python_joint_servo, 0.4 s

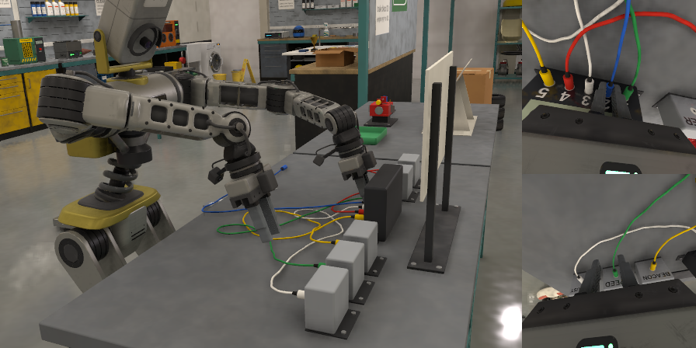R joints 113 47 -121 101 86 -61 54, 527 -236 96, 34 0 -94, 0 100 0, 31. L joints 83 21 -88 63 71 -72 45, 631 128 48, 35 0 -94, 0 100 0, 12. Torso joints 391. Base. Camera 916 -1090 491, -41 87 -29, 91 41 -4
right.servo_j([1.971, 0.816, -2.120, 1.756, 1.502, -1.062, 0.949])
right.gripper.move(0.031)
left.servo_j([1.457, 0.359, -1.541, 1.102, 1.232, -1.258, 0.790])
left.gripper.move(0.012)
torso.move(0.391)
base.move(0.000, 0.000, 0.000)

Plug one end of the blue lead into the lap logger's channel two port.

left.servo_j([1.456, 0.363, -1.542, 1.110, 1.231, -1.259, 0.794])
left.gripper.move(0.024)
